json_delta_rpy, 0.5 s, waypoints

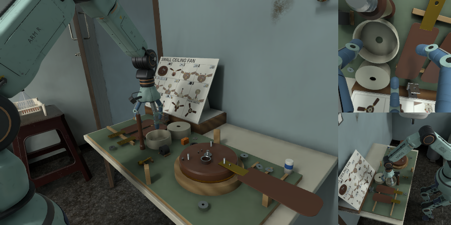R 499 74 866, -1 0 -100, 49 87 -1, 93, tips 0 -67 147, 42 24 147, -42 24 147. Base. Camera -80 -509 1198, 72 60 -35, 62 -78 -8

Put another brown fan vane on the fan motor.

{"arm": {"position": {"x": 33.1, "y": 168.7, "z": -27.9}, "rotation": {"roll": 0.3, "pitch": 0.3, "yaw": 19.2}, "thumb": {"thumb_x": 0.0, "thumb_y": -0.2, "thumb_z": 0.0}, "index": {"index_x": -0.1, "index_y": -0.3, "index_z": 0.4}, "middle": {"middle_x": 0.3, "middle_y": 0.5, "middle_z": 0.4}}}
